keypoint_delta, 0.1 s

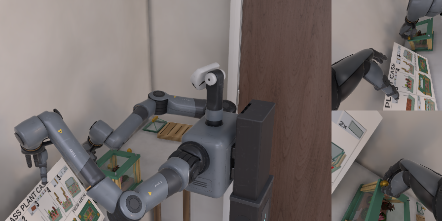R -334 842 1424, 12 97 19, -84 -1 55, 16, tips 16 29 124, 25 63 125, 6 61 124, -14 43 56. L -422 683 1121, 0 100 1, 37 1 -93, 96, tips 17 13 122, 29 -106 123, 6 -107 125, -18 -107 121. Camera 1015, -1 39 92, 100 3 0

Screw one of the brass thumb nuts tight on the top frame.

R500502500487499508513499492t503515496i500494498m500491496r500499500 L500500501
